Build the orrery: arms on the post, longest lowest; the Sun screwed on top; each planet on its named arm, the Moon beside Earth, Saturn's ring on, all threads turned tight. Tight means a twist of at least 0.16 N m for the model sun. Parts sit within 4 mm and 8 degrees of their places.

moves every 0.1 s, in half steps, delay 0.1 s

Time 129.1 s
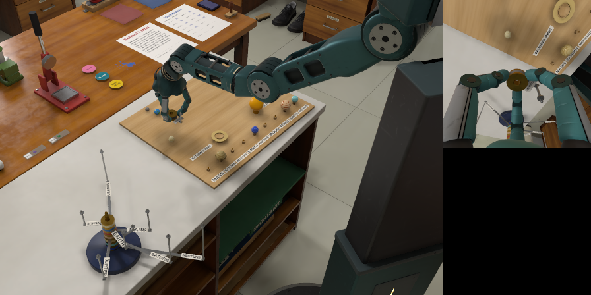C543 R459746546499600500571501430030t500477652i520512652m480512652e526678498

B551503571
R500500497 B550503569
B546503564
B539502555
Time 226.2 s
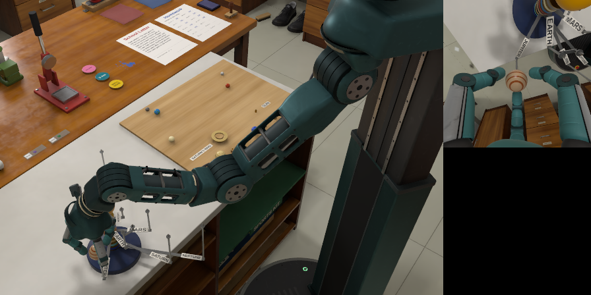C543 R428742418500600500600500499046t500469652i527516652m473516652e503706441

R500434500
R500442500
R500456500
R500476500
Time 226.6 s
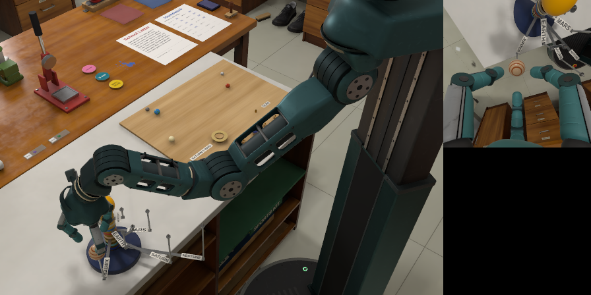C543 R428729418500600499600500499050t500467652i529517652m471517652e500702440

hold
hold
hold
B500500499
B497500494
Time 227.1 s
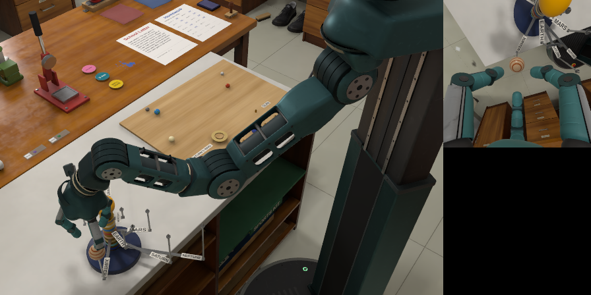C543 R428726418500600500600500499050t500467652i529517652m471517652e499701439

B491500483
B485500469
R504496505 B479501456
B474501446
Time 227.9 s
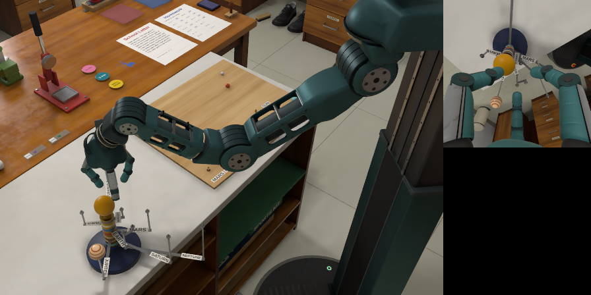C543 R435726458500600500597500476050t500467652i529517652m471517652e509701463

R502498500 B462503422
B462503425
B464502430
R500500498502500500500 B468502435
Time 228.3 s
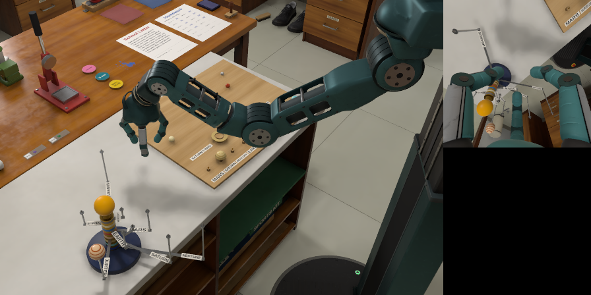C543 R452726496500600499589500454050t500467652i529517652m471517652e525701483

R498500496 B472502441
B476502450
R496502498 B481501462
R498502498 B487501475
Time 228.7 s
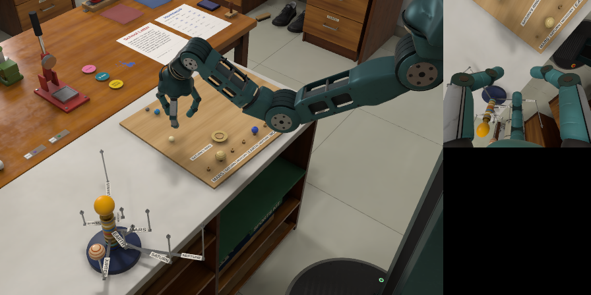C543 R471726522500600500579500439050t500467652i529517652m471517652e541701496

R497502496 B493501487
R495502497
hold
hold
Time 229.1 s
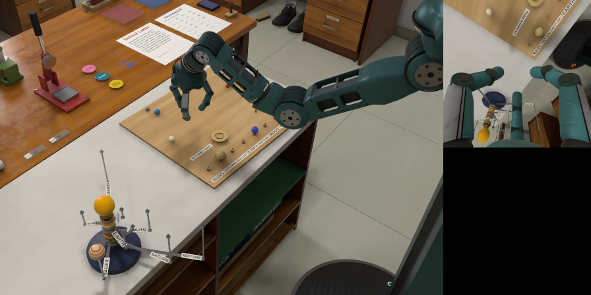C543 R477726527500600500576500435050t500467652i529517652m471517652e545701498

hold
hold
hold
hold
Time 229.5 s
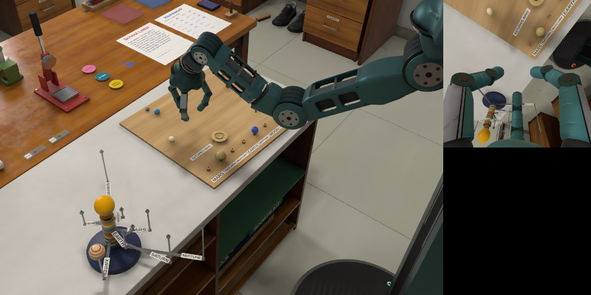C543 R477726527500600500576500435050t500467652i529517652m471517652e545701498

hold
R509516506500502500500 B500500500
R523534514500504500500
R539556524500508500500
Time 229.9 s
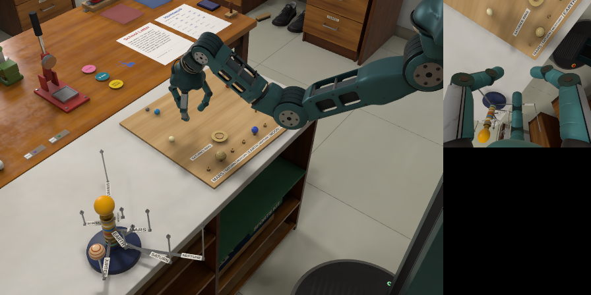C543 R478727528500600500576500435050t500467652i529517652m471517652e546702498

R548574528500510500500
R554586529500510500500
R554590527500510500500
R551590524500510500500
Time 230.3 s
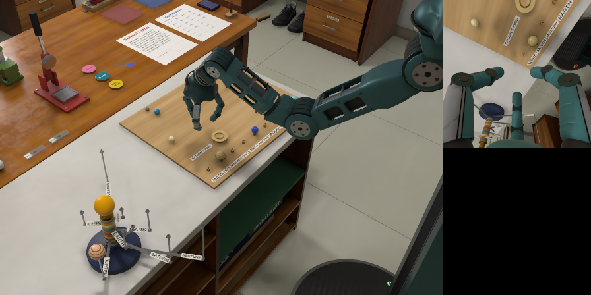C543 R487742533500600500572500430050t500467652i529517652m471517652e556712499

R546590520500508500500
R540582517500506500500
R533574513500506500500
R522562508
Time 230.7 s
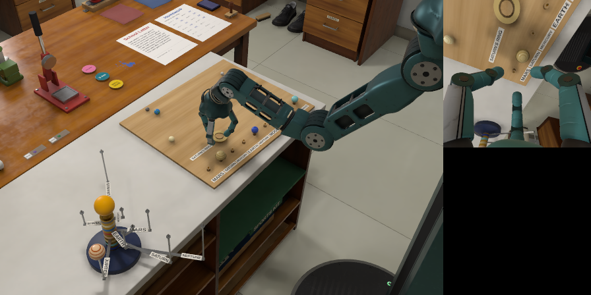C543 R497761538500600500567500426050t500467652i529517652m471517652e567721498

R515552505500502500500
R509538503500502500500
R504526501
R500512500
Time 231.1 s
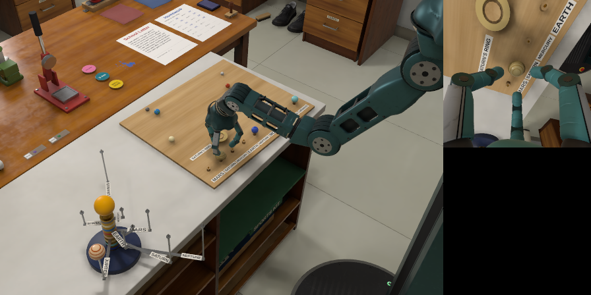C543 R501773539500600499565499424050t500467652i529517652m471517652e571723497

hold
hold
R498510500
R498522502
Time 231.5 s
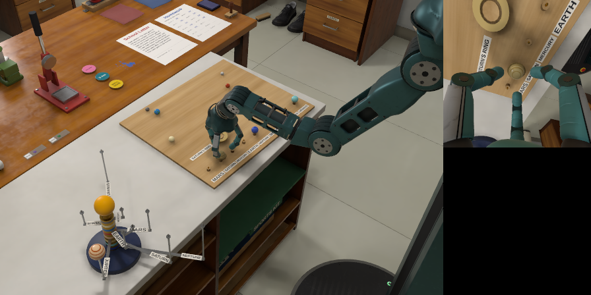C543 R501774539500600500565500424050t500467652i529517652m471517652e571724497

R498528502
R500526500
R500522500502500500500
R500514500
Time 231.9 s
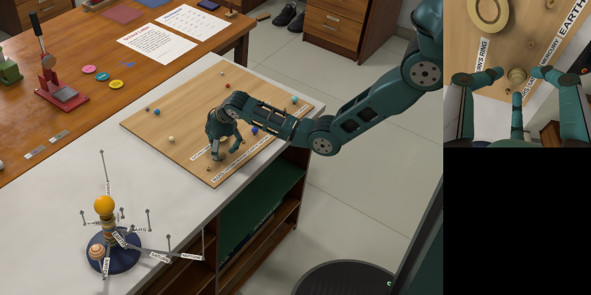C543 R501780540500600500565499424050t500467652i529517652m471517652e571724497

hold
R500502500
hold
hold
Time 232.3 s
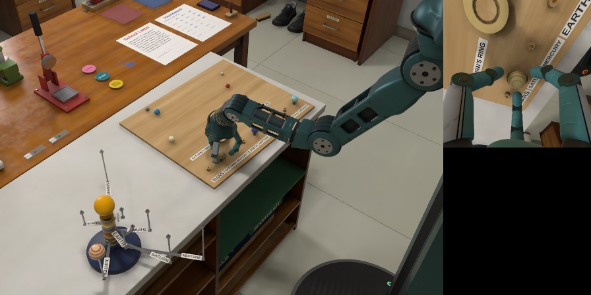C543 R501781540500600500565500424050t500467652i529517652m471517652e571724497

Rt500502500i498499500m502499500
Rt500508500i493496500m506496500
Rt500511500i490494500m510495500
Rt500511500i490494500m510494500
Rt500502499i498499499m502499499
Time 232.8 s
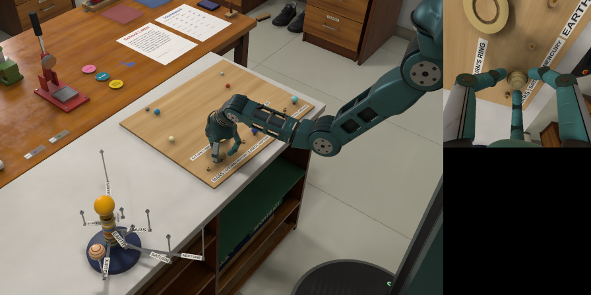C543 R501782540500600500565500424038t500474652i523514652m476514652e571724497

Rt500504498i494497497m506497497
Rt500504498i494496497m506497497
Rt500506499i493496498m507496498
Rt500505499i493496498m507496498
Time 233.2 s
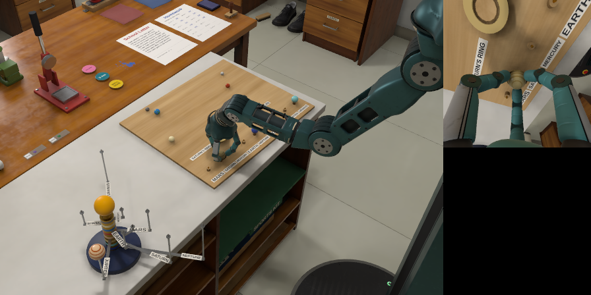C543 R501782540500600500565500424027t500479651i518511651m481511651e571724497

Rt500506498i492495497m507496497
hold
R500498500m507496497
R499480496
R496458490500498502500
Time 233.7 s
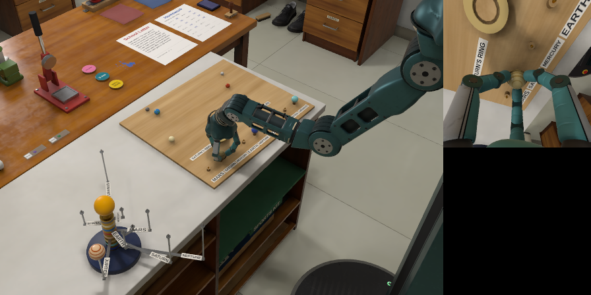C543 R501781540500600500565500424025t500479652i518510652m482511651e571724497

R491436473500494500500
R488422455500490500500
R481422436500484500500
R476430423500480498500
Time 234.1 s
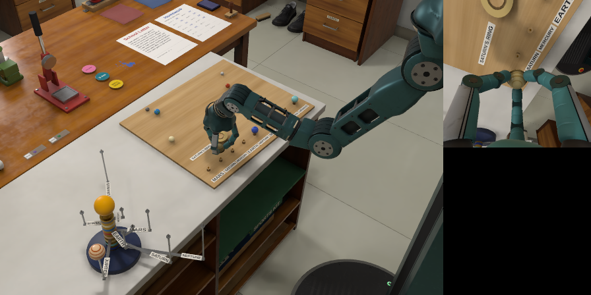C543 R499766533499600501569501428025t500479652i518510652m482511651e571724495

R471438414500480498500
R468446410498480500500
R467452406498478500500
R469458404500476498500
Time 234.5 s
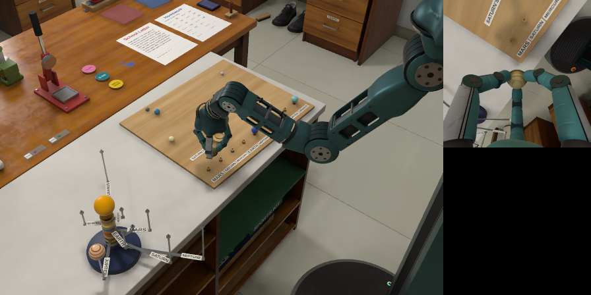C543 R492754514499600501580501439025t500479652i518510652m482511651e566723489

R467462402500476500500
R466466400498476500500
R466470400498476500500
R466472400500478500500
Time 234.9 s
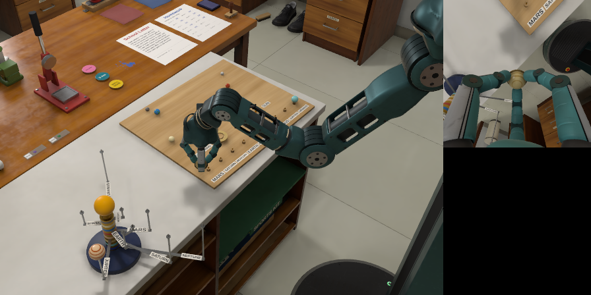C543 R485746492500600501589501455025t500479652i518510652m482511651e560719481

R466474398500478500500
R466478396498478500500
R468480396498478500500
R468482398500478500500
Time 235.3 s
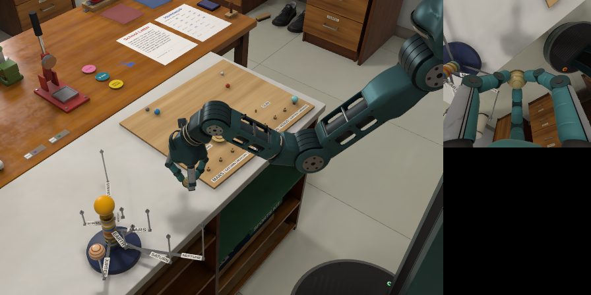C543 R478740470500600501596501471025t500479652i518510652m482511651e554714472

R470484400500480500500
R473484401498480500500
R476486409498482500500
R480490420500486502500
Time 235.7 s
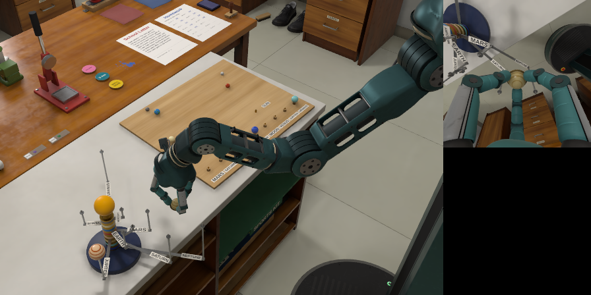C543 R472737448500600501599500486025t500479652i518510652m482511651e548706462

R483492436500488502500
R487494449498490500500
R491496463498494500500
R496498474500496500500
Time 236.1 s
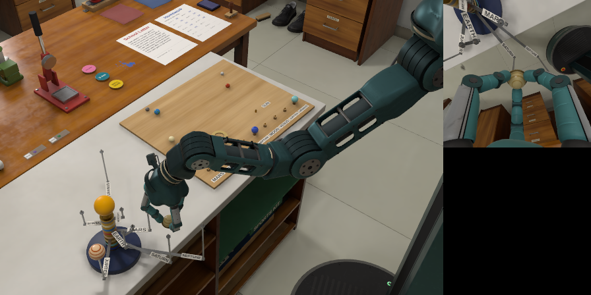C543 R468736435500600500600500494025t500479652i518510652m482511651e545700455

R498498486
hold
R500500502498500502500
hold
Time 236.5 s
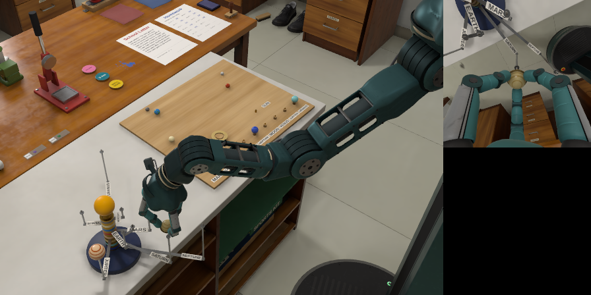C543 R468735432500600501600500495025t500479652i518510652m482511651e544698453

hold
R498508502
R498518502
R498520502
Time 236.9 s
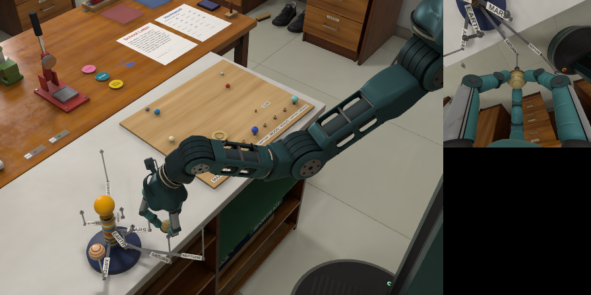C543 R468737433499600500600501495025t500479652i518510652m482511651e545699453

R498514502
R500508502
R500506500
hold
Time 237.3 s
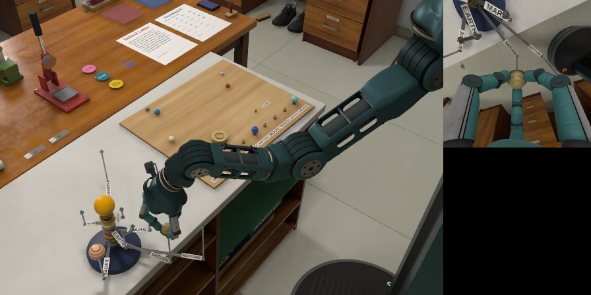C543 R467739433499600500600501495025t500479652i518510652m482511651e545700454

hold
hold
R502500500
R502502500
R502504500
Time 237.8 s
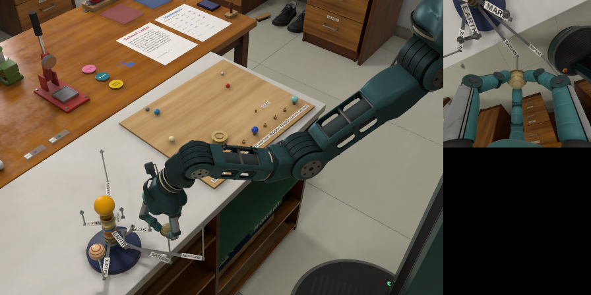C543 R467740433499600500600501495025t500479652i518510652m482511651e546700453

R500506500
R500506500
R500506502
R500506502
